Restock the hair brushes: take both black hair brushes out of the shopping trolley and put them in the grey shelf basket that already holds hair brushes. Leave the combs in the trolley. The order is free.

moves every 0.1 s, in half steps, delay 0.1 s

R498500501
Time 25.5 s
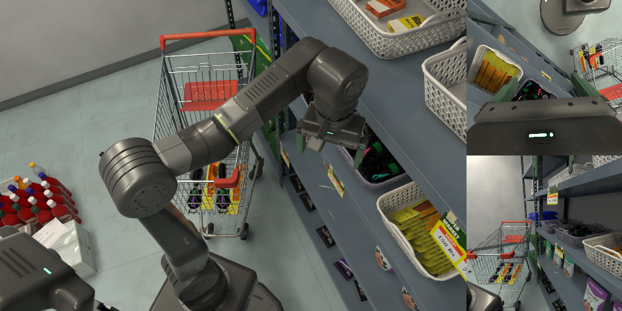C554 R531664366500600500410500543110e446614330

R494502517503490497500
R487508541509474495495
R479514565512458491500
R475516584514448486496
R471520596515442484500
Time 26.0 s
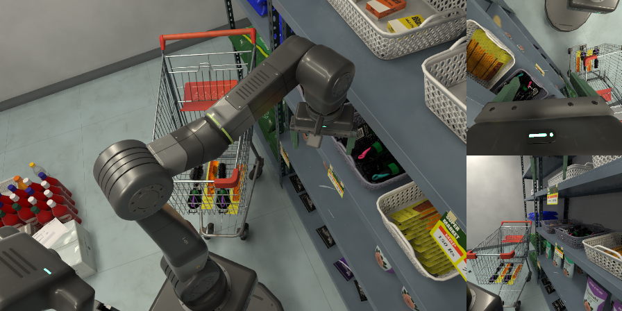C554 R528666377504600507402503521100e444614329

R467522602513438484497
R465524602512438485500
R464526600510438486496
R464528599508438486500
R461530597506438487496
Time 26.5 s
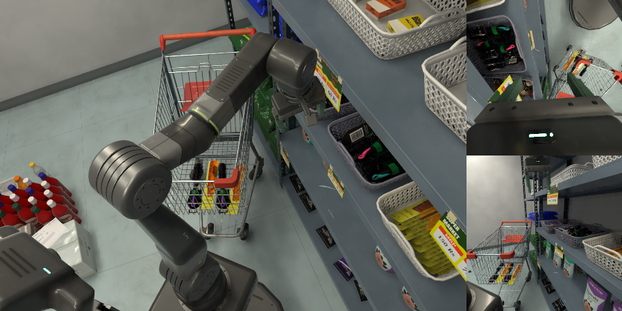C554 R519673404510597521408517465093e443614330

R458534594505440485500
R457538592503440486496
R454540589501440487500
R453542587500440487497
R450546584499440485500
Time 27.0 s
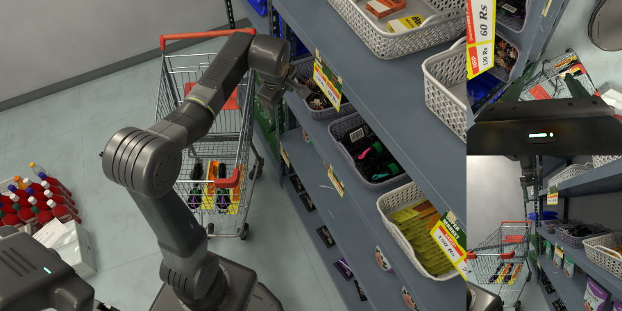C554 R506684431507596528449528419082e447615341

R449550581499440485496
R448552574499442485500
R448556572499444485496
R446560569499444485500
R445562565499444485497
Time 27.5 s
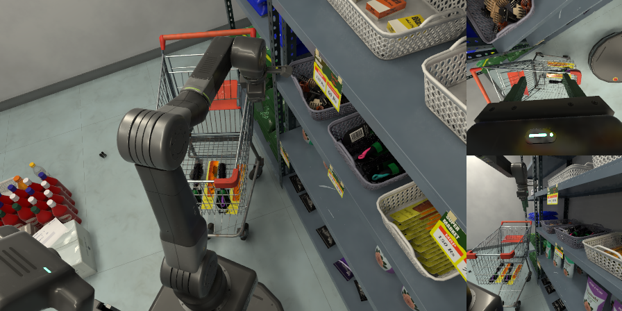C554 R493697450505595530498530405074e449617352

R443564559499446485500
R443568555500448487496
R444572550500450487500
R443574549500450487496
R444576544500452489500
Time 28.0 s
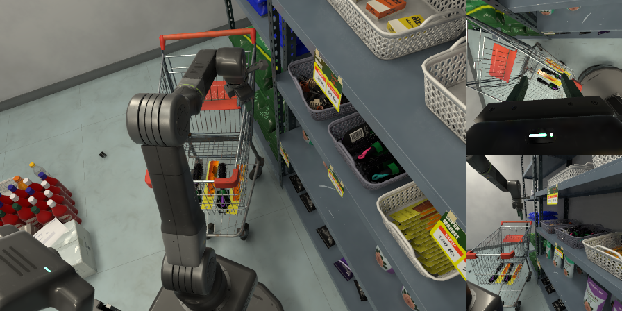C554 R476719468502596529552524418064e447623371

R446578539500454489497
R446582533500458489500
R445584531501460491500
R448586528501462491500
R451588524501464491500
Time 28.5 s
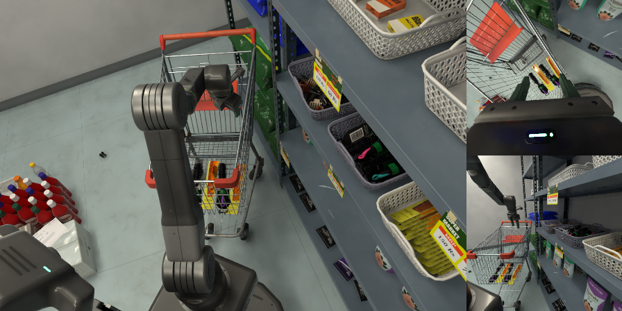C554 R462739477500596530580518442061e444630384

R454590519501466491500
R457590516499468492500
R458592513499472492500
R461596510500474494500
R466598506500476494500
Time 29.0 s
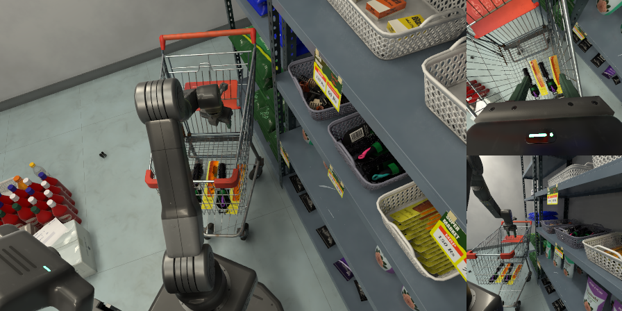C554 R450765482499596528595510469061e438642399

R470598505502480493500
R474598503502482493500
R477598500500482496500
R480598499500484496500
R483600495500486496500
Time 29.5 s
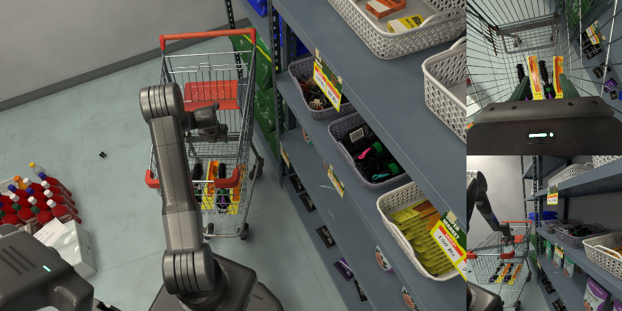C554 R442796483500596528599504489061e431662417

R483598495499488496500
R485590495499488496500
R488580496499490496500
R492570495499492496500
R494558496499492498500
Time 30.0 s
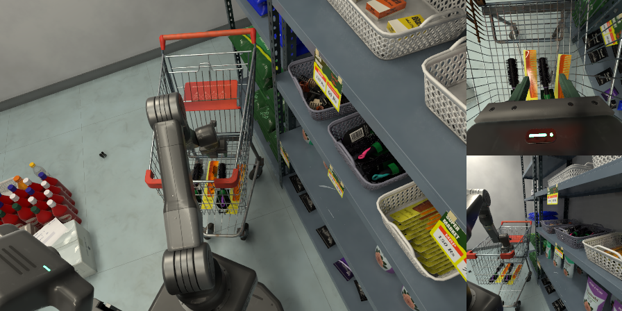C554 R438818483500597526600500498061e428678425

R494548496500494500500
R497530497502496499500
R499512496
hold
hold
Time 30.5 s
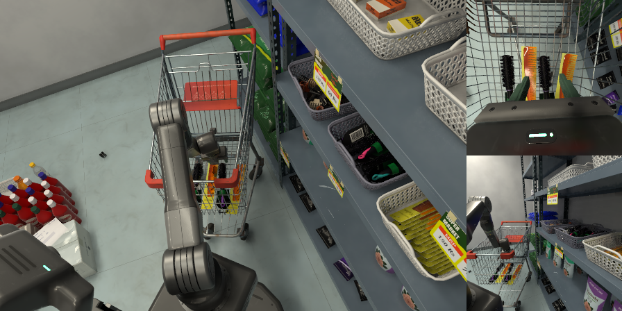C554 R437827482500597526600499502061e426687428

hold
hold
R501496497
hold
R501496497
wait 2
R499502498
R501524497
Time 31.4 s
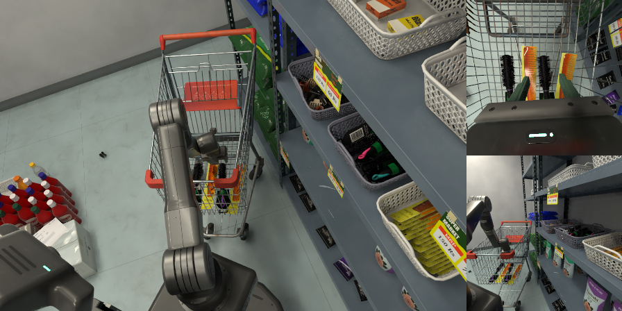C554 R437827482500596526600499502061e426687428

R500548496498500501500
R502564493
R502568493498498501500
R502564495
R501554497
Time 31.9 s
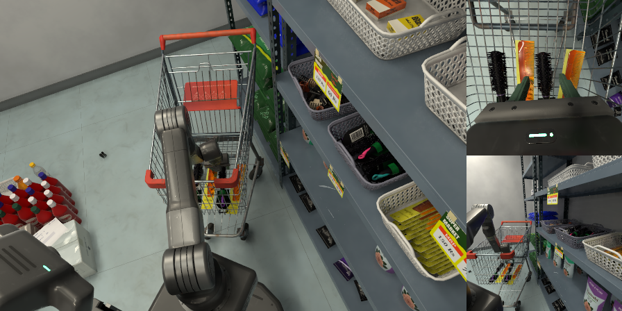C554 R438844481500597524600499503061e426702432

R501544497
R499536498
R500526500
R502518499
R501508497
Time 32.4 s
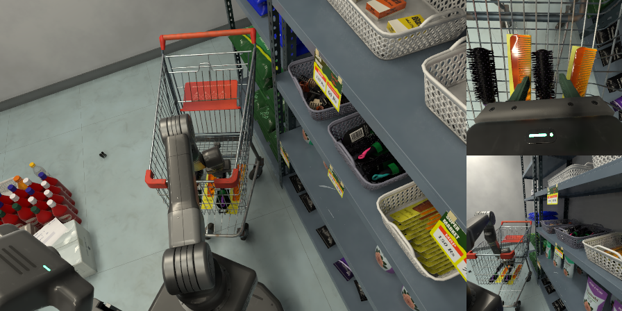C554 R437853481500597525600499503061e426710433

hold
hold
R502498499500500500460
R502498499500500500460
R499498498500500500460
R499498498
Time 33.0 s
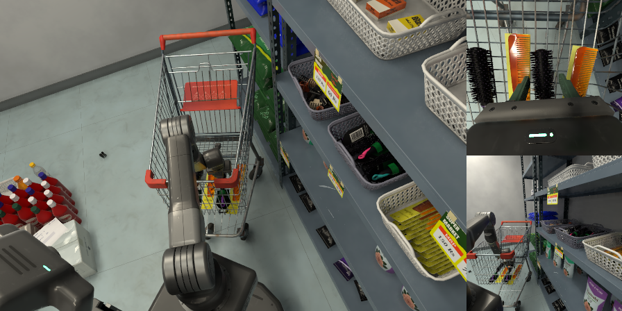C554 R438854481500597524600499503042e426711434

R499498498500500500460
R501498497500500500490
R501498497500500500490
R502498499500500500490
hold
hold
R499498498
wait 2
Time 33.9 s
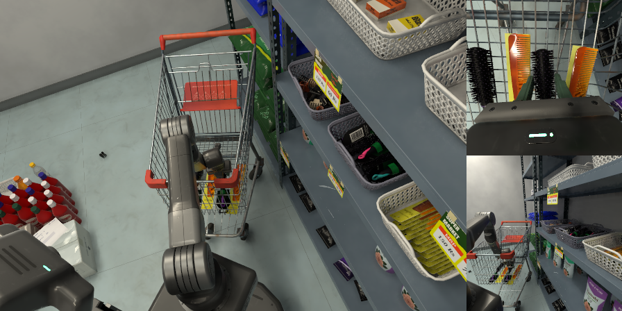C554 R438854481500597524600499503042e426711434

hold
R501474502
R501450504
R502436510
R502436516502500499500
R505428524506502498500
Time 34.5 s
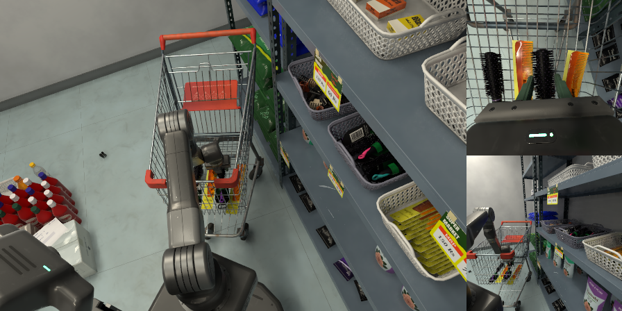C554 R438843483500597525600499503042e426704433

R508418529508504499500
R513408529511504500500
R513402529511504500500
R513400525509502501500
R515400522506502500500
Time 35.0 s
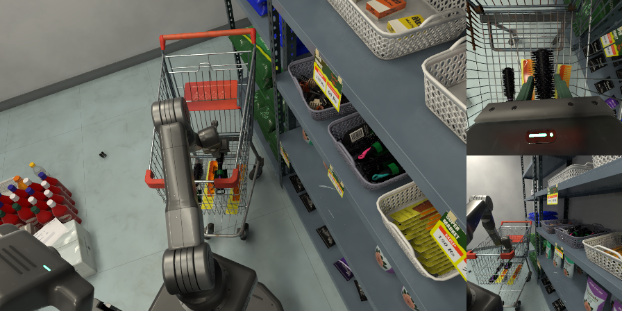C554 R441817491501594533600499500042e429682427

R516402520506504500500
R519404517506506500500
R521404511504506500500
R522404507502506499500
R525402504501506497500
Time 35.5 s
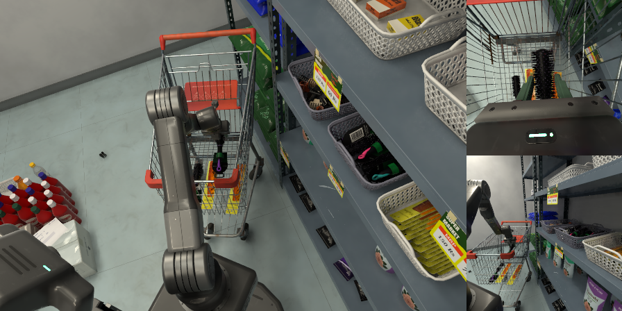C554 R446791496503593537600499495042e433664418

R529402502501508497500
R531400497499510496500
R535400491496514495500
R539400486496518495500
R542404480493520494500
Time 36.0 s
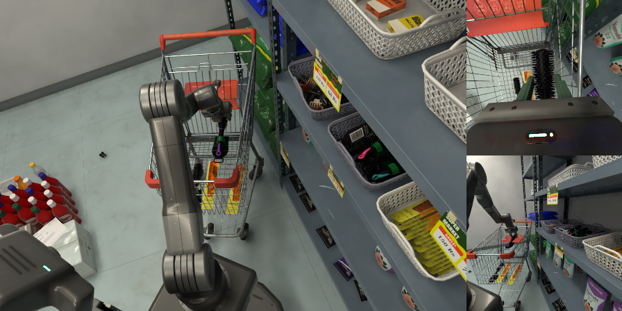C554 R454767495509593536599496486042e436651409

R545408473490524491500
R551414466489528487500
R554424461489530487500
R554434457489532487500
R556444454487532488500
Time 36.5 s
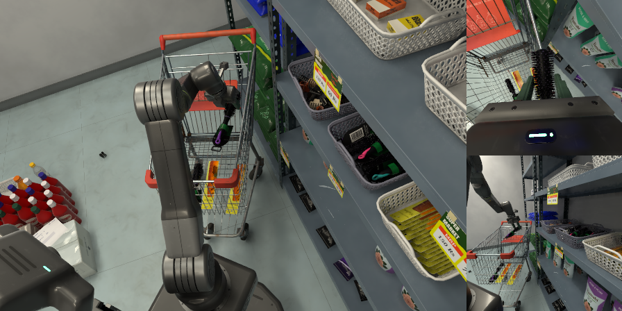C554 R468742486527594521590483460042e439639396

R557452453486532486500
R563460451484532487500
R567464450485532488500
R574466452484530487500
R580470451482528485500
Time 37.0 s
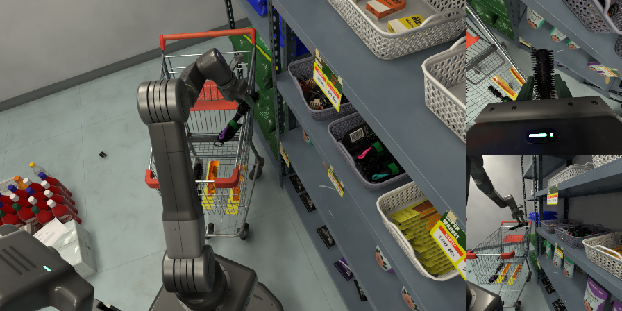C554 R484732474540592501574469441042e442637394

R582476455480524486500
R579478460480520486500
R574482469483516487500
R565486474485514488500
R554488480486510490500
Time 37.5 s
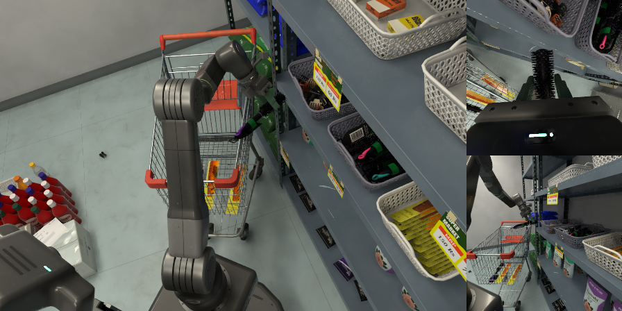C554 R505726465549584478557450435042e450640397

R543490484489506493500
R524494491494502496500
hold
hold
hold
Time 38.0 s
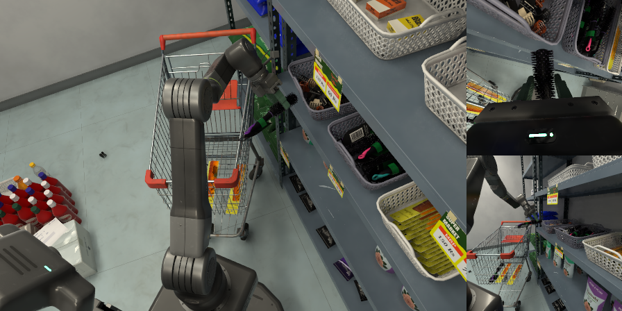C554 R512725462552580470552443436042e454643400

hold
hold
R527494492492504496500
R557490486486506492500
R574490481484506491500
R576488481481504490500
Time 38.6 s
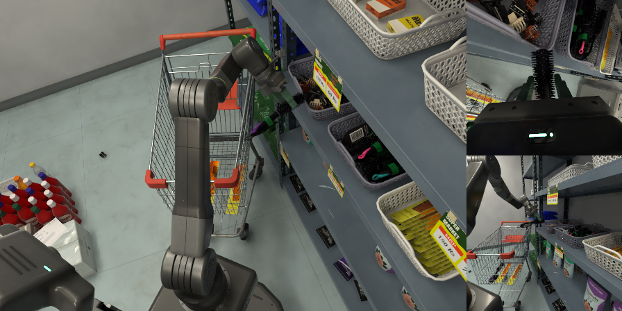C554 R522723460554575462547436439042e459647403

R576486481481504490500
R576488481481504490500
R574490481481502490500
R572490482481502490500
R572490480484502491500
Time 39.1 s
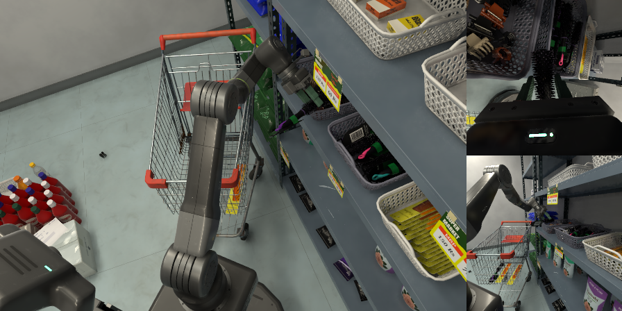C554 R543721456558562448539422451042e469657408

R573490479486502492500
R573488479486502492500
R576486476486500492500
R580486475486500492500
R584486473489502493500
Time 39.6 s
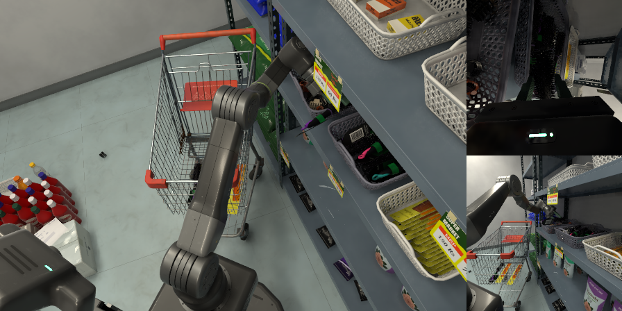C554 R562718451561552440533415460042e479664410

R588486472491502493500
R587486470492502490500
R583488470495502491500
R576494470497502492500
R569500468502502493500
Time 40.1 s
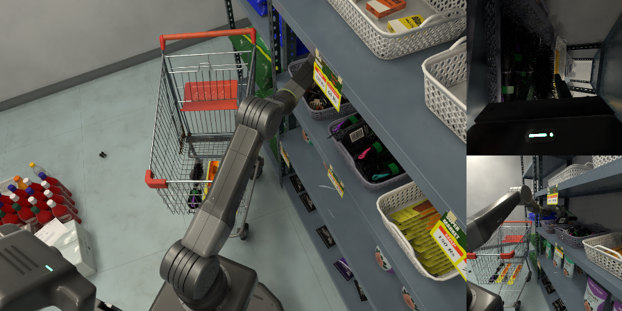C554 R586715443562544435527410465042e493676410

R563506468504504494500
R562512465511506496500
R560518461516506498500
R555522458518506502500
R549528459519508506500
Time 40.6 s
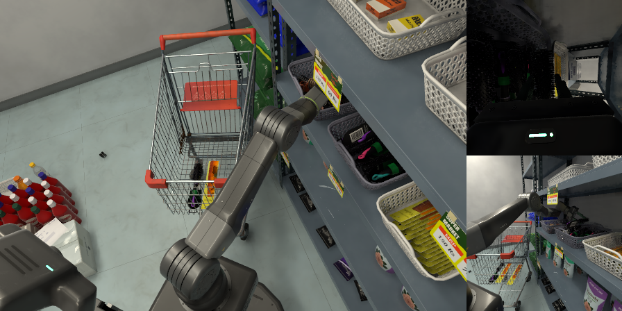C554 R605720433560549437522414454042e506686406

R541530461520508508500
R534530464520508508500
R524526468517508506500
R518522472515506505500
R509516479512504504500
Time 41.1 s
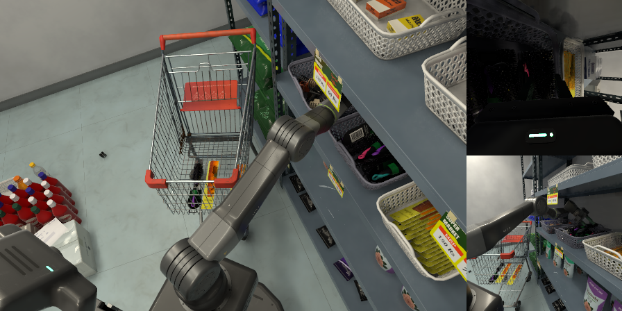C554 R614727425552562441524424440042e512690402

R505510485508504504518
R502504493505502502500
R499500496
hold
hold
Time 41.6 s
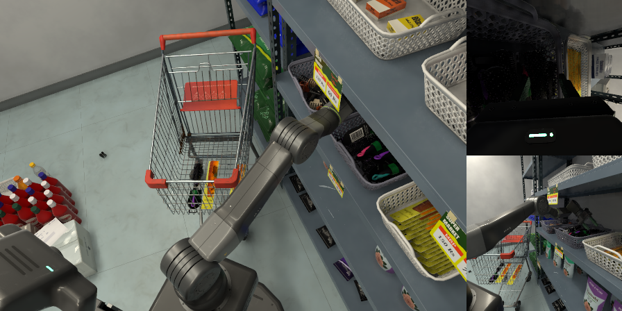C554 R616730422549567444524428435060e514690399

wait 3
R496498500
R493498498
R493498498
hold
hold
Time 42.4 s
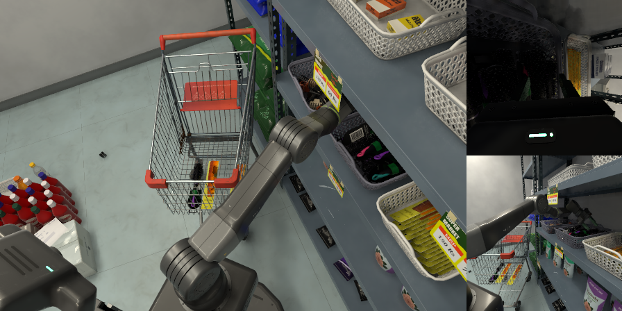C554 R615730422549567444524428435060e514688399

R491476505493500494500
R485456512487500488500
R479452518484498487500
R476456522483498487500
R465460532481498488500
